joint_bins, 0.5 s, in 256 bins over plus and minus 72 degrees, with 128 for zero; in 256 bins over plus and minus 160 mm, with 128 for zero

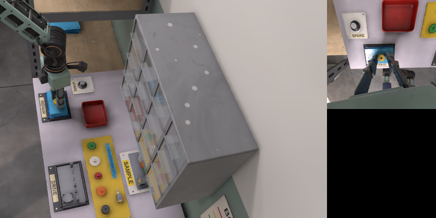R joints -54 48 -34 103 39 42 156, 467 238 57, 0 0 -100, 39 -92 0, 31. Torso joints 332. Base. Camera 519 -436 1059, 26 52 -81, 97 -13 22

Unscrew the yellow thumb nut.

128 128 127 128 129 128 132 0 128 128 128 128
